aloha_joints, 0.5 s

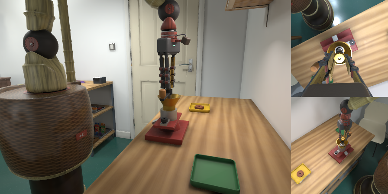R joints -21 7 32 95 0 45 -141, 525 195 224, 0 0 -100, 31 95 0, 31. Torso joints 263. Base. Camera 755 -520 346, -42 88 -23, 91 42 -3
[-0.372, 0.121, 0.561, 1.662, 0.005, 0.789, -2.453, 0.23, 0.263, 0.000, 0.000, 0.000]

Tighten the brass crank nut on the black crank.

[-0.372, 0.122, 0.561, 1.662, 0.004, 0.790, -2.451, 0.15, 0.263, 0.000, 0.000, 0.000]
